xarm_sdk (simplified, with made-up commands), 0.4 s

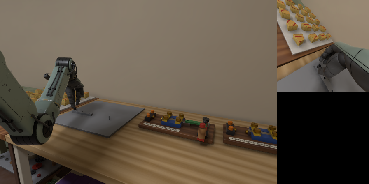R 636 302 65, 1 0 -100, 87 49 1, 22, tips 20 36 148, 31 77 150, 8 76 150, -13 49 80. Base. Camera -17 -432 362, 87 43 -24, 44 -90 0
arm.set_servo_cartesian([636.0, 302.2, 64.9, 179.7, 0.1, 119.1])
arm.set_gripper_position(161)
arm.move_thumb(19.5, 35.6, 148.3)
arm.move_index(31.0, 76.6, 149.8)
arm.move_middle(7.9, 76.5, 149.6)
arm.move_ring(-13.4, 48.5, 79.7)
base.move(0.0, 0.0, 0.0)

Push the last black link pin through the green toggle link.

arm.set_servo_cartesian([636.2, 302.0, 57.3, 179.7, 0.0, 119.1])
arm.move_thumb(19.6, 35.6, 148.3)
arm.move_index(31.0, 77.1, 149.8)
arm.move_middle(7.9, 76.4, 149.6)
arm.move_ring(-13.4, 48.6, 79.3)
